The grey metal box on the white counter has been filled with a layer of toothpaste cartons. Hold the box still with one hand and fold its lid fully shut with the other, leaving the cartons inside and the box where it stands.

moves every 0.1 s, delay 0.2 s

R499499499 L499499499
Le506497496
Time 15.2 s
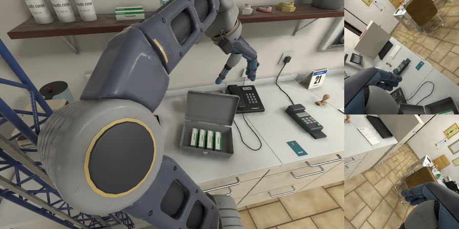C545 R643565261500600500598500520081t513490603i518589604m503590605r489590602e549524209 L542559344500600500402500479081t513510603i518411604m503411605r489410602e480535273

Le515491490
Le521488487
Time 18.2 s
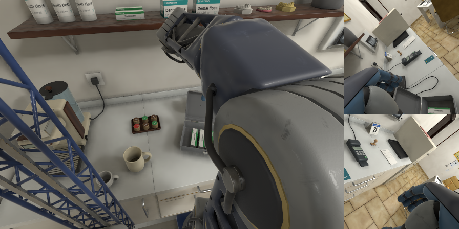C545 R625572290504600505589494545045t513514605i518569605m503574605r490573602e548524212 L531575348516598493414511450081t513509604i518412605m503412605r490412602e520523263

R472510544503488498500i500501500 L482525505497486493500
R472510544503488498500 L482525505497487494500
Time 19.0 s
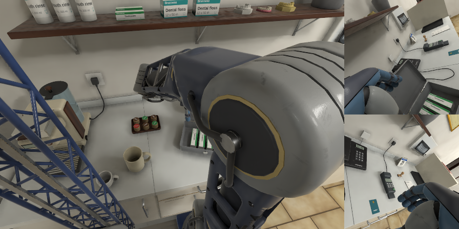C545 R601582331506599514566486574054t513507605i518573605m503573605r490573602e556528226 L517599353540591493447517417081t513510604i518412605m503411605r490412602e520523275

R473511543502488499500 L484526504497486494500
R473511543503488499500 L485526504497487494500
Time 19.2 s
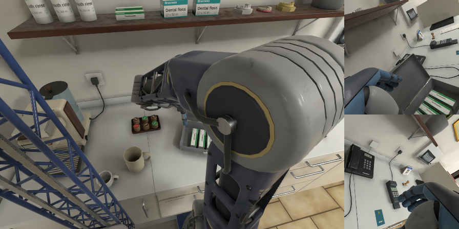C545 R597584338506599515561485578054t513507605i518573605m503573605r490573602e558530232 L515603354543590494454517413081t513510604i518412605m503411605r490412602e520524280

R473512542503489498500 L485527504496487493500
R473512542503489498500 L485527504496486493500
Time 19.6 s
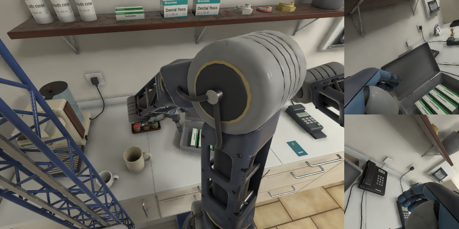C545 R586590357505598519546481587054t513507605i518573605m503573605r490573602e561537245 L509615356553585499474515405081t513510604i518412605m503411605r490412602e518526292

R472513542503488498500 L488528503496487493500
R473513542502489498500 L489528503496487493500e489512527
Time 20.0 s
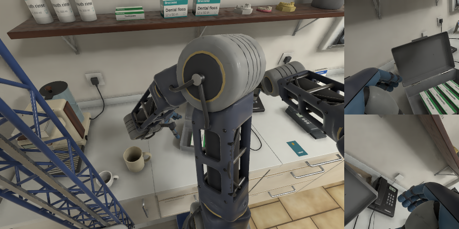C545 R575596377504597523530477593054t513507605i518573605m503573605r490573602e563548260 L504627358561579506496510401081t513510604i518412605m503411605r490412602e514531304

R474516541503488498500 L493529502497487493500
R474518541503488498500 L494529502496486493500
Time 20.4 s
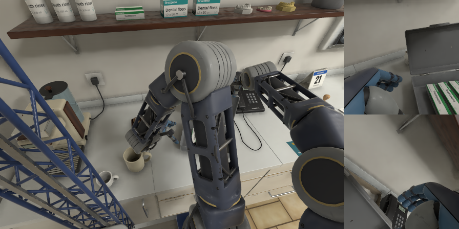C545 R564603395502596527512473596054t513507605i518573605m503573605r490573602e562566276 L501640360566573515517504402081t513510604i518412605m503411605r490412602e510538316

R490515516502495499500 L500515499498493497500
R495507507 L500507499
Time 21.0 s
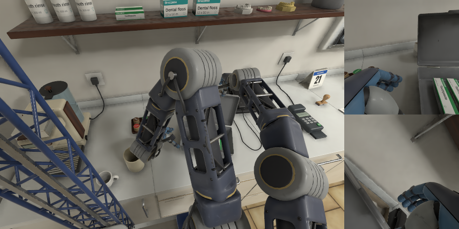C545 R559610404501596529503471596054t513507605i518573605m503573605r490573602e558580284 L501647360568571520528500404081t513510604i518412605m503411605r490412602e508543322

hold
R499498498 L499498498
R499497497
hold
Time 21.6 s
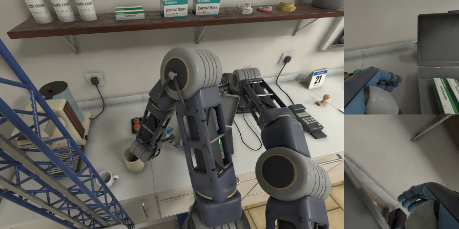C545 R559610403501596529503471596054t513507605i518573605m503573605r490573602e559579284 L501647360568571519528500404081t513510604i518412605m503411605r490412602e508542322

R499504501 L503510501t500490501i500507501m500507500r500507500
R500510503 L508521504t500485501i500512501m500512500r500512500
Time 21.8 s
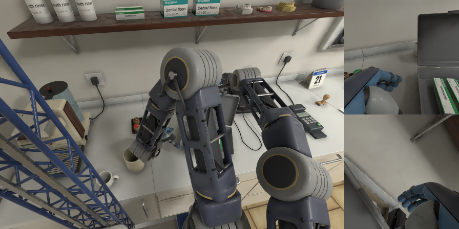C545 R559609403501596529503471596054t513507605i518573605m503573605r490573602e559579284 L501647360568571519528500404081t513510604i518412605m503411605r490412602e508542322

R500515504 L513528505t500486500i500512500m500512500r500512500
R500517502 L515529505t500489500i500510500m500512500r500512500
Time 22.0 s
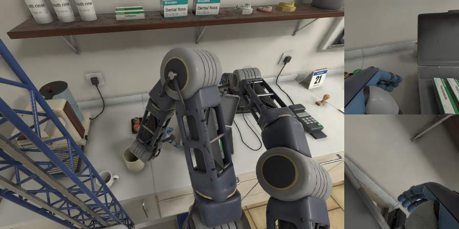C545 R559611404501596529503471596054t513507605i518573605m503573605r490573602e558581285 L502650361568571519528500404075t513504605i518417606m503415605r490416602e508546327

R500518500 L515524504t500488500i500510500m500512500r500512500
R500517500 L512515502t500493500i500511500m500512500r500512500
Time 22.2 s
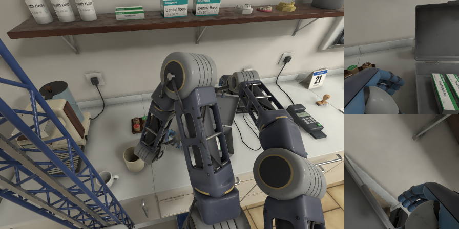C545 R559615405501596529503471596054t513507605i518573605m503573605r490573602e558582285 L506656362568571519528500404058t513495605i518425606m503424605r490424602e508551332

R499515499 L506507501t501498500i500503500m500504500r500503500
R499511499 Lt502494500i500497500m500497500
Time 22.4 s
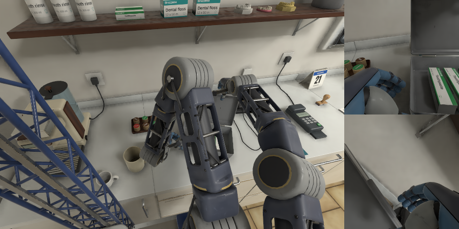C545 R559619405501596529503471596054t513507605i518573605m503573605r490573602e559583285 L509661363568571519528500404048t511492605i518431606m503431605r490432602e508555335

L501499501501500499500t502489500i500498500m500496500r500498500
R499501499
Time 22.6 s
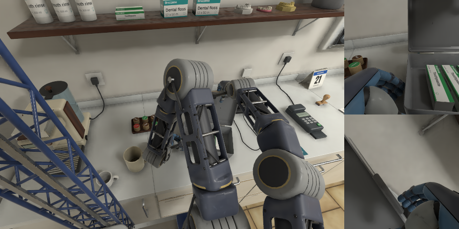C545 R559622405501596529503471596054t513507605i518573605m503573605r490573602e560583285 L509662363568571519528500404046t511493604i518434606m503435605r490435602e509555336

R499499499 L500499500
hold
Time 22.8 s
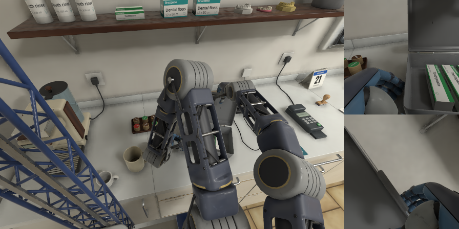C545 R559623405501596529503471596054t513507605i518573605m503573605r490573602e560583286 L510662363568571520528500404047t511492605i518432606m503431605r490434602e508556336

hold
Lt502492499
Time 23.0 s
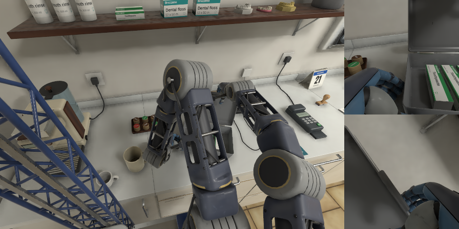C545 R559623405501596529503471596054t513507605i518573605m503573605r490573602e560584286 L510662363568570520528500404046t511490605i518432606m503431605r490434602e508556336

Re494497500
hold
R499498499e491496501
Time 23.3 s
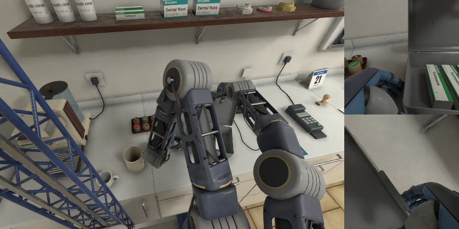C545 R559623405501596529503471596054t513507605i518573605m503573605r490573602e559583286 L510662363568570519528500404046t511490604i518432606m503431605r490434602e508556336

Re491496501
hold
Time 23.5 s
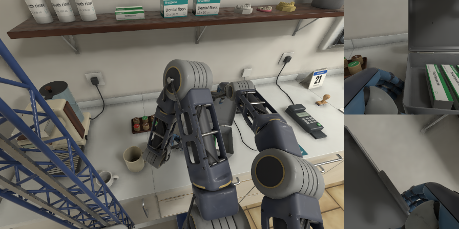C545 R559623405501596529503471596054t513507605i518573605m503573605r490573602e557582286 L510662363568570520528500404046t511490604i518432606m503431605r490434602e508556336

R500499498e492496500
R497498494500501499500e492486496
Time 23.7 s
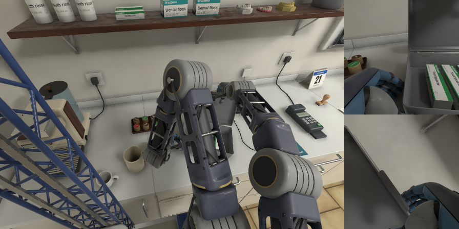C545 R559623405501596529503471596054t513507605i518573605m503573605r490573602e556582286 L510662363568570520528500404046t511490604i518432606m503431605r490434602e508556336

R494496488e495476491
R491494482
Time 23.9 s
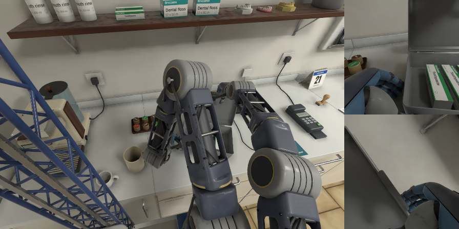C545 R559623405501596529503471596054t513507605i518573605m503573605r490573602e554579285 L510663363568570520528500404046t511490604i518432606m503431605r490434602e508556336

R488493477501500500500
R486492471
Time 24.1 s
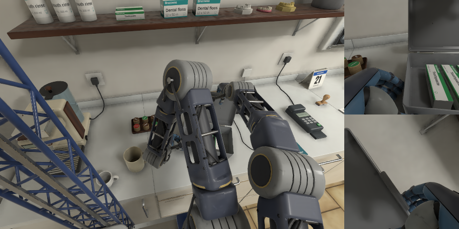C545 R558622402502596529504471596054t513507605i518573605m503573605r490573602e553573282 L510663363568570520528500404046t511490604i518432606m503431605r490434602e508556336

R485495467501500500500
R485498464501500500500
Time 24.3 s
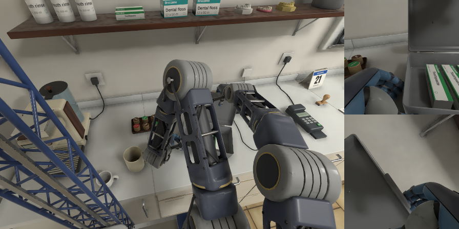C545 R554620395502595531504469595054t513507605i517574605m503573605r490573602e551564277 L510663363568570520528500404046t511490604i518432606m503431605r490434602e508556336

R486503462502500500500i500498501
R488508462504500500500
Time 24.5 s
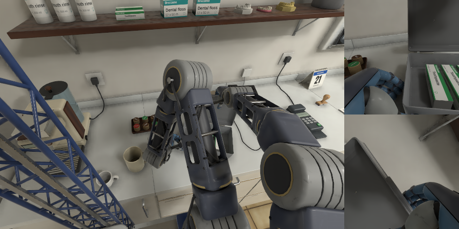C545 R552620390502595531504469595054t513507605i517574605m503573605r490573602e549556272 L510663363568570520528500404046t511490604i518432606m503431605r490434602e508556336

R490513463506500500500i500498500
R492517465509500500500
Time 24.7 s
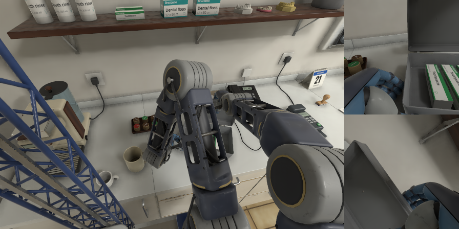C545 R549621382502594534504466594054t513507605i517573606m503573605r490573602e546550267 L510663363568570520528500404046t511490604i518432606m503431605r490434602e508556336

R493521467511500499500
R494525470512500499500i500501500
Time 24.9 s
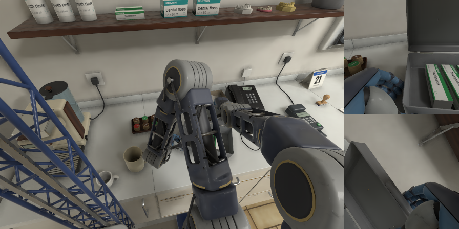C545 R547624375502592539504461592053t513507605i517572606m503573605r490573602e543547264 L510663363568570520528500404046t511490604i518432606m503431605r490434602e508556336

R495526473513500500500 Lt502490499i500504499m500503499r500501500
R496527477512500500500 L500498501500500500500r500503500
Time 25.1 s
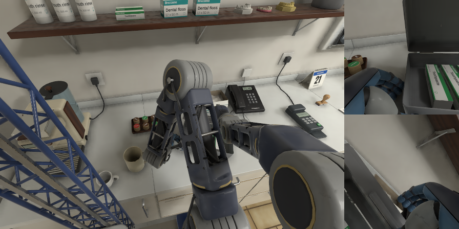C545 R546629368502588547504453588054t513506605i517572605m503573605r490573602e540546263 L510663363568570520528500404045t511489604i518432606m503431605r490434602e508556336

R496527481511500499500 Lm500503500
R497525485510500499500e508518517 Lt502491499i500504500r500503500
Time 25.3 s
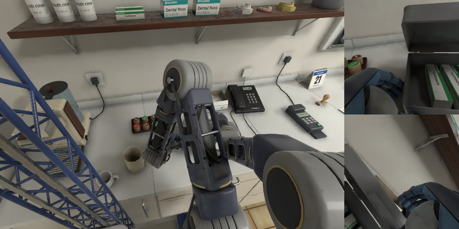C545 R545635363502583555504445583055t513505605i517572605m503573605r490573602e540548265 L510663363568570520528500404043t511488604i517433605m503433605r490434602e508556336

R498523489509500500500e511519517 Lt502491499m500502500
R499518492t499502500e510515514 Lt502491499i500505500r500502500
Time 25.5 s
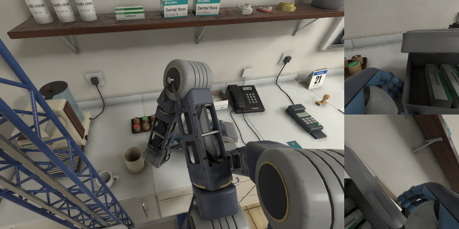C545 R544641359503579561503439579055t513505605i517573605m503573605r490573602e541552269 L510662363568571520528500404040t511487604i517433605m503434605r490436602e508556336

R498514493e507510509
R498510492t499502499 Lt502491499m500501500
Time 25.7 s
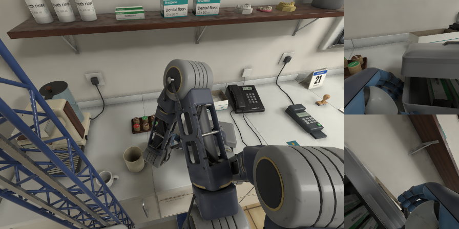C545 R544646357503575566503434575056t513505605i517573605m503573605r490573602e543555272 L510662364568571520528500404039t511486604i517433605m503435605r490437602e508555336

R498508491 Lr500501500
R498506492t499503500
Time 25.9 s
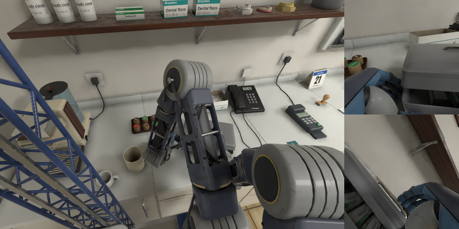C545 R544649356503575566503434575055t513505605i517573605m503573605r490573602e544557273 L510663363568571520528500404038t511486604i517433605m504436605r490438602e508556336

R498506493t499503500e505504502
R498505493t499504500e506504502
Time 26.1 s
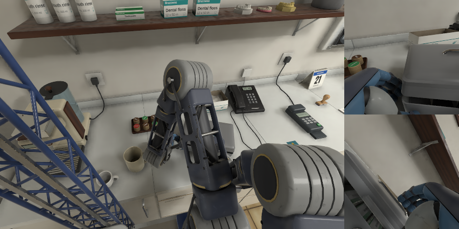C545 R543651354503575566503434575056t513504604i517573605m503573605r490573602e544558274 L510663363568571520528500404038t511485604i517433605m504436605r490439602e508556336

R499505493
R498503495t501500500
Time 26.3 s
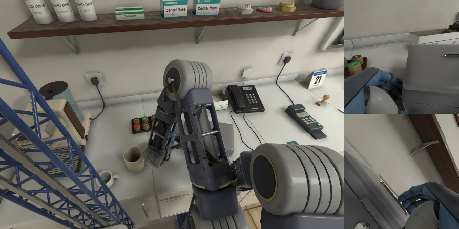C545 R543652353503575566503434575054t512506604i517573605m503573605r490573602e545558274 L510663364568571520528500404037t512485604i517434605m504437605r490439602e508556336

R499501497
Rt501498501
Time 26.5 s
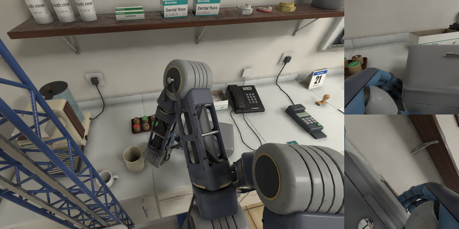C545 R543653352503575566503434575053t512508604i517573605m503573605r490573602e545559275 L510663363568571520528500404037t512485604i517434605m504437605r490439602e508556336

hold
Rt500499500
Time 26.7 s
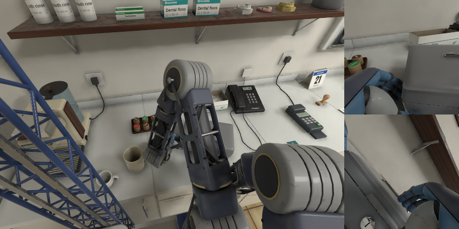C545 R543653352503575566503434575054t513506605i517573605m503573605r490573602e545559275 L510663363568571520528500404037t512485604i517434605m504437605r490439602e508556336

hold
hold
R499500500
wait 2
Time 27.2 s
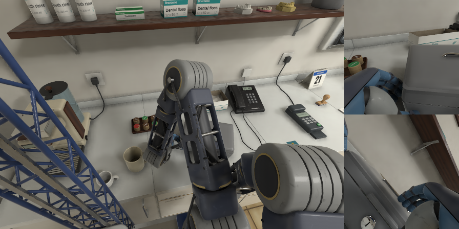C545 R543653352503575566503434575055t513506604i517573605m503573605r490573602e545559275 L510663363568571520528500404037t512485604i517434605m504437605r490439602e508556336

hold
Le495497496
Le487495492
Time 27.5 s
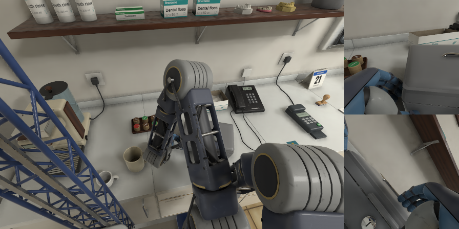C545 R543653352503575566503434575055t513506604i517573605m503573605r490573602e545559275 L510663363568571520528500404037t512485604i517434605m504437605r490439602e508556336

Le482493488
Le480493487
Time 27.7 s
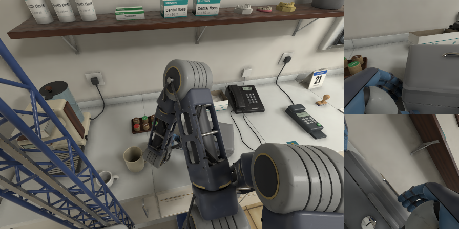C545 R543653352503575566503434575055t513506604i517573605m503573605r490573602e545559275 L510663364568571520528500404037t512485604i517434605m504437605r490439602e506555335

Le480494486
R500497498 L499497499t501493500i501504500r500499500e484494487
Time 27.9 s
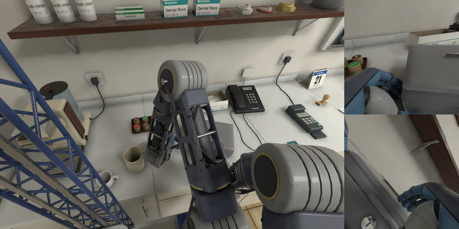C545 R543653352503575566503434575055t513506604i517573605m503573605r490573602e545559275 L510663364568571520528500404037t512485604i517434605m504437605r490439602e502554332

R500494495 L496493498t501505502i501494502m500490502r500489502e492493489
R499487490 L491487497t501520501i501482500m500479501r500480501e498489487
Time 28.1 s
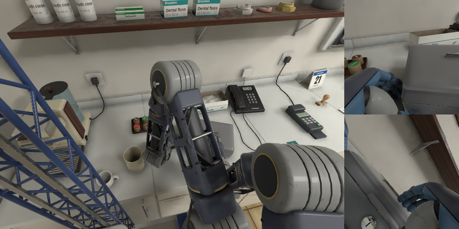C545 R543653352503575566503434575055t513506604i517573605m503573605r490573602e545559275 L510663364568571520528500404037t512485604i517434605m504437605r490439602e498553330

R499479486 L486479496t501525499i500479499m500477500r500478500e500483481
R499471484 L484471494t501519497i500485497r500482498
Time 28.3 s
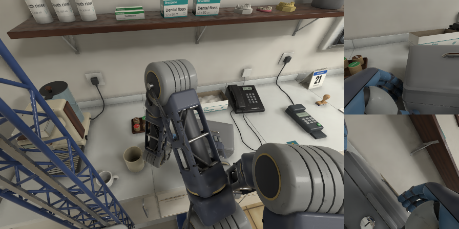C545 R543652350503575566503434575055t513506604i517573605m503573605r490573602e545557273 L509661363568570520528500404044t512487605i517430607m503431606r490432604e497550327

R499462484 L483463494m500493499
R499457485 L485458495e508470460
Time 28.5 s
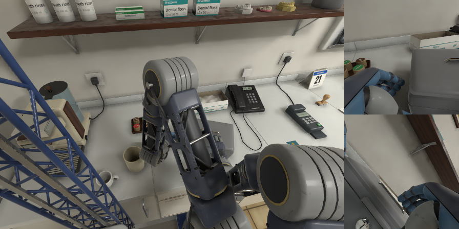C545 R543647347503575566503434575055t513506604i517573605m503573605r490573602e545551268 L506656362568570520528500404077t512504605i518415605m503415606r490417604e498545322

R499455487 L488455496e509471455
R498458491 L490459496e512476460
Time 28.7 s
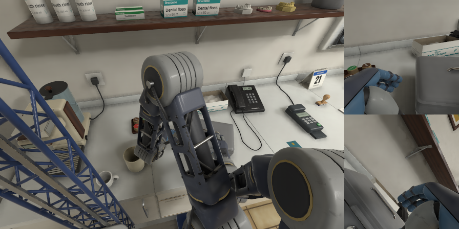C545 R543636343503575566503434575055t513506604i517573605m503573605r490573602e544544260 L502645361568570520528500404081t513510603i518411604m503411605r489411602e500539313

R499467494 L494468497e512484470
R499478496 L497479498e507490481
